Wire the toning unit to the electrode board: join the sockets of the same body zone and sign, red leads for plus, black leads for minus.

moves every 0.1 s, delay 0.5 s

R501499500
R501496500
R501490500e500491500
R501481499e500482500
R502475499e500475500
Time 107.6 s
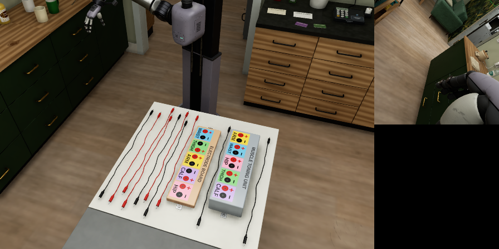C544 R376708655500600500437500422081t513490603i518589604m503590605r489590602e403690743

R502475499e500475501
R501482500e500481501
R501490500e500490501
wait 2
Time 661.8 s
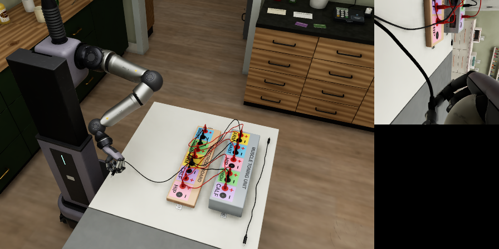C544 R424765454484577438597500475002t515528591i515548592m505538552r492537546e461702526

B441485501
B439484501
B439483500
B442484500
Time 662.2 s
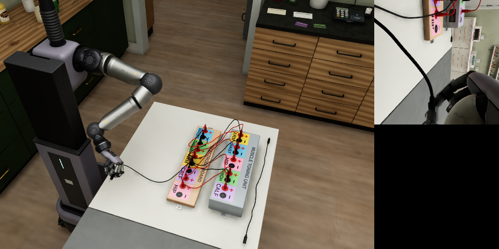C544 R424765446484576438597500475002t515528591i515548592m505538552r492537546e461702517

B448486500
B457489500
B467491500
B478494500
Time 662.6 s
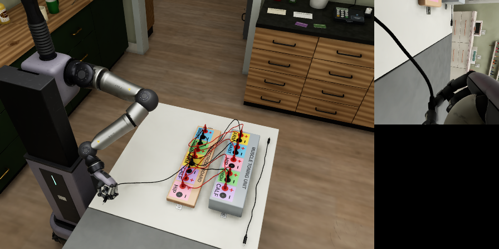C544 R422765419484577438597500475002t515528591i515548592m505538552r492537546e459702491

hold
hold
hold
hold
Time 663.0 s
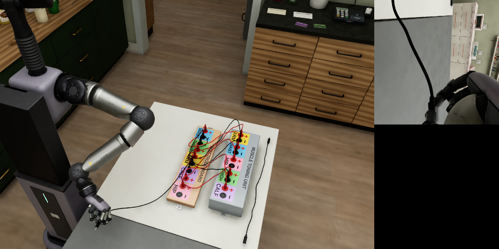C544 R420765395484577438597500475002t515528591i515548592m505538552r492537546e457701468

hold
hold
hold
hold
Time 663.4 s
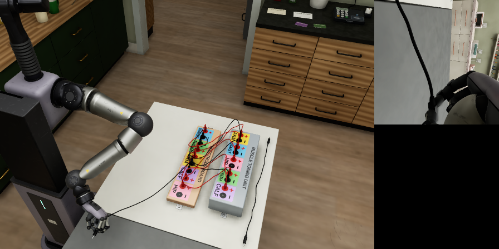C544 R419765389484577438597500475002t515528591i515548592m505538552r492537546e456701462

hold
hold
hold
hold
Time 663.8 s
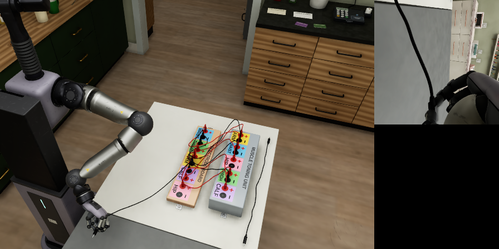C544 R419765390484577438597500475002t515528591i515548592m505538552r492537546e456702462

R510496506502500499500
R521493510505500498500
R537488516508501497500
R547486521512501496500
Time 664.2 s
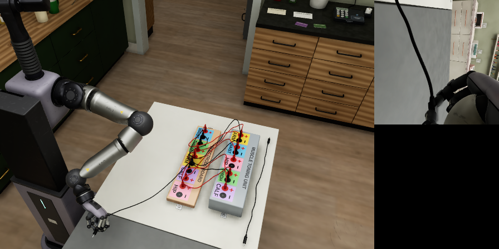C544 R419765390484577438597500475002t515528591i515548592m505538552r492537546e456702462

R554484524515501495500
R556483525517501494500
R556482524519502494500e504466531
R555483524520502493500
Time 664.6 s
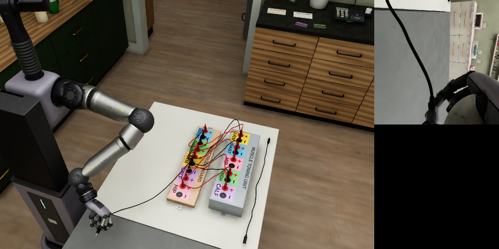C544 R423764391485579440597499475002t515528591i515548592m505538552r492537546e457699464

R553483523521502493500t500515492i503486491
R552484523521501493500t500513492i503487491
R550484522521501493500t501516491i503485490
R549485522521502493500t502513493i503487492e497486509
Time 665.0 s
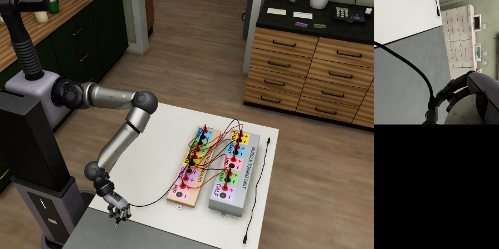C544 R441760399489588454596498473002t515528591i515548592m505538552r492537546e460687473

R549485521522502492500e498490506
R549485521522502492500
R549486521522502492500t503514492i503485490
R548487521522502492500t503512494i503487492
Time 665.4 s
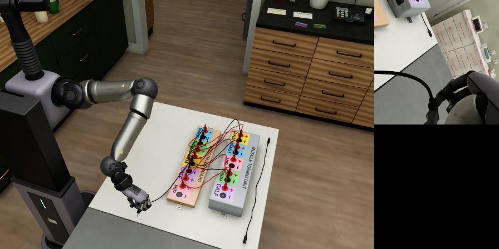C544 R459755407495597476596497471002t513528590i515548592m505538552r492537546e460678481

R548488521522502493500t503514492i503485490
R549489522522502493500t504512494i503487492e499501494
R550491522521502492500t504514493i503485490
R551493522521502492500t505517491i504483488
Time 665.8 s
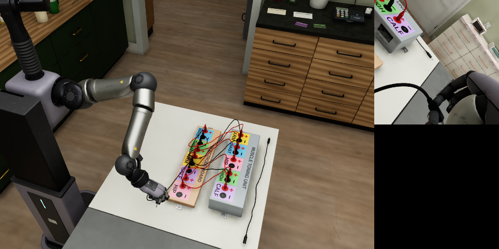C544 R475751415504600500595497468001t512529589i515548592m505538552r492537546e460674483

R552495523521502492500t505519488i505481485
R554497524521502492500t504517491i504483488
R555501524520502493500t504519489i504482486
R556507523520502493500t505521487i505480484
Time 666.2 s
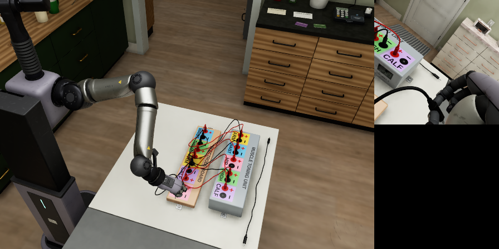C544 R492747422512596525594497466001t512529589i515548592m505538552r492537546e459672482

R555517520518502493500t506523485i506478481
R551526516517502493500
R542534509514501494500
R532538504511501496500
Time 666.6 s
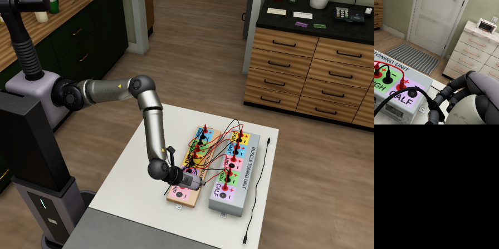C544 R509746430520586546593498463001t512529589i515547592m505538552r492537546e459673479

R521535500507501497500
R513529500
R506518500
Rt507519489i505481485
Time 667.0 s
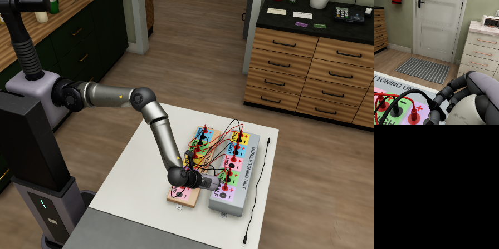C544 R527751436527573563592500461000t512530589i515547592m505538552r492537546e459682472

Rt506515492i504484488m500500499r500500499
Rt505510495i502488492
Rt505510496i503489493
hold
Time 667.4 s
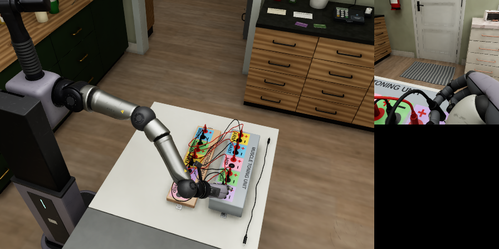C544 R535762437529567568592500461000t512530589i515547592m505538552r492537546e458699466

hold
R499499501
hold
R498499501m500500501r500500501
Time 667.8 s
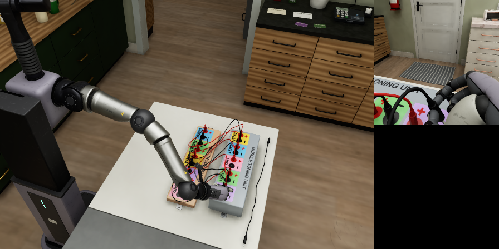C544 R535763437530567568592500460001t513529589i516547592m505538552r492537546e458702465

hold
hold
hold
R503503504502500499500
